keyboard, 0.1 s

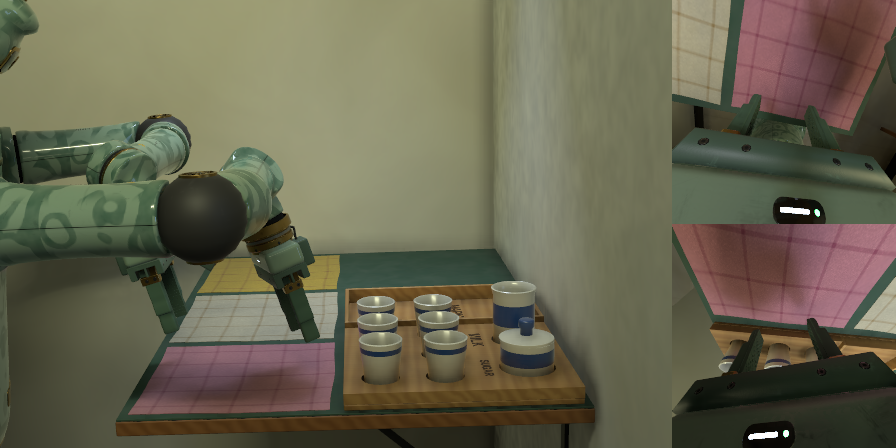R -61 399 1226, 30 95 0, -31 9 95, 62. L -239 389 1263, 27 96 1, -1 1 -100, 62. Base. Camera 467, -1 21 98, 100 4 0

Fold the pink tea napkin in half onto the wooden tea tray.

R> f3 i1 e4 L> f4 s7
